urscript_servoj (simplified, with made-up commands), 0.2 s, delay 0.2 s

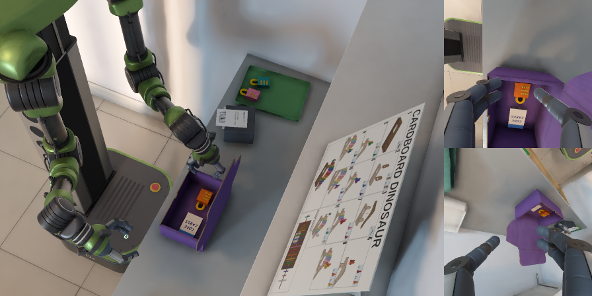R joints 54 -10 137 40 -83 -160, 404 -377 1022, 50 50 -70, -71 70 0, 59, tips 0 -39 145, 12 38 147, -12 38 146. L joints -36 5 110 -24 -82 -144, 471 -11 893, 0 0 -100, 100 5 0, 53, tips 0 35 145, 12 -35 147, -12 -35 147. Torso joints 638. Base. Camera 832 -811 2471, -19 49 -85, 91 41 4
right: servoj([0.9359, -0.1686, 2.3876, 0.6980, -1.4537, -2.7952])
right: rq_move(135)
right: set_thumb([0.000, -0.039, 0.145])
right: set_index([0.012, 0.038, 0.147])
right: set_middle([-0.012, 0.038, 0.146])
left: servoj([-0.6320, 0.0800, 1.9181, -0.4212, -1.4315, -2.5210])
left: rq_move(148)
left: set_thumb([0.000, 0.035, 0.145])
left: set_index([0.012, -0.035, 0.147])
left: set_middle([-0.012, -0.035, 0.147])
set_torso([0.638])
set_base([0.000, 0.000, 0.0000])

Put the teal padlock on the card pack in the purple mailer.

right: servoj([0.9337, -0.1676, 2.3859, 0.6956, -1.4525, -2.7943])
right: rq_move(134)
right: set_middle([-0.012, 0.039, 0.147])
left: servoj([-0.3688, -0.0420, 2.0653, -0.4933, -1.5485, -2.3977])
left: set_thumb([0.000, 0.036, 0.146])
left: set_middle([-0.012, -0.034, 0.147])
